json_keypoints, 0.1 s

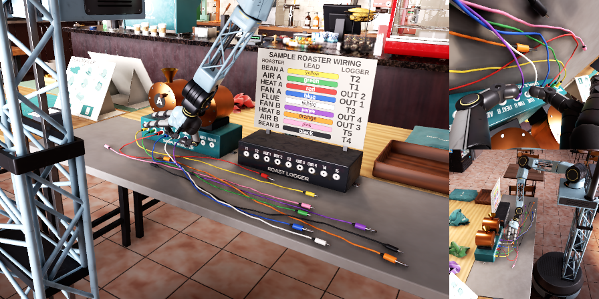R 575 196 74, 23 59 -77, -41 78 48, 17, tips 0 -21 158, 30 124 157, 0 19 160, -30 125 157. Base. Camera -430 -819 586, 73 57 -36, 62 -78 3
{"arm": {"points": [547.2, 125.5, 167.0, 582.0, 182.0, 65.4, 567.0, 210.8, 82.9], "thumb": [0.0, -21.2, 157.7], "index": [30.3, 124.4, 156.8], "middle": [0.0, 19.0, 160.1], "ring": [-30.3, 124.7, 157.0]}, "base": [0.0, 0.0, 0.000]}

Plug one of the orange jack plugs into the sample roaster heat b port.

{"arm": {"points": [552.1, 124.1, 171.2, 577.3, 179.5, 66.2, 556.1, 205.2, 81.0], "thumb": [0.0, -21.0, 157.8], "index": [30.3, 123.9, 157.2], "middle": [0.0, 18.7, 160.2], "ring": [-30.3, 125.2, 156.8]}}
